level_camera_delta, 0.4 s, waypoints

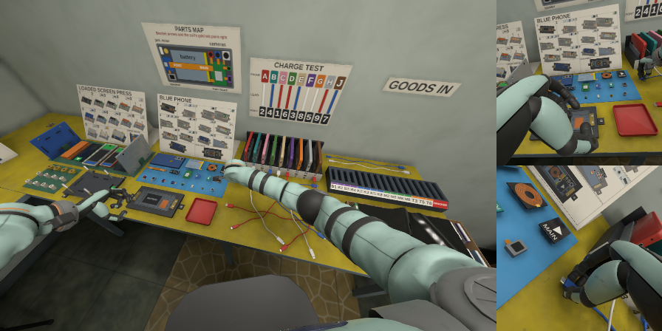R -50 625 483, 0 100 2, 6 -2 100, 8, tips 13 27 105, 18 48 106, 3 48 105. L -335 433 228, 57 82 10, 18 0 -98, 14, tips 14 -21 90, 14 -58 92, 5 -36 62. Base. Head -8 44. Camera 1446, 1 74 67, 100 -1 0

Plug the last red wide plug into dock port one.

R500462497500500500492t501509498i500495498m500497499 L500499498500500500501t500500500i500500500m500500500 B500500500
